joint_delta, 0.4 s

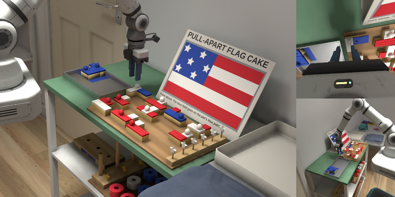R joints -12 46 102 0 32 4, 589 114 86, 0 0 -100, 14 -99 0, 34. Torso joints 583. Base. Camera -118 -1354 803, 42 79 -45, 89 -44 5

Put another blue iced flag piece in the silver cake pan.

R513514490495497441500 B500500500
